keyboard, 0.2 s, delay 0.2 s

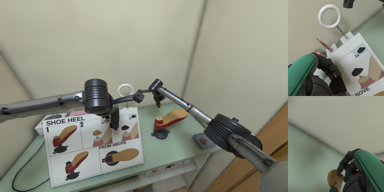R 111 405 566, 26 97 -2, 11 -1 99, 19, tips 16 23 106, 17 70 107, 6 44 67, -10 41 60, -22 41 54. L -119 308 293, -1 100 0, 24 0 -97, 31, tips 16 -24 124, 23 -70 126, 6 -70 125, -10 -43 56, -22 -42 51. Base. Camera 1424, 0 51 86, 100 -1 0

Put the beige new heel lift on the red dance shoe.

R> a2 r2 s45 q6 x15 middle 0 -1 -2 ring 0 1 -1 little 1 0 -1 L> x15
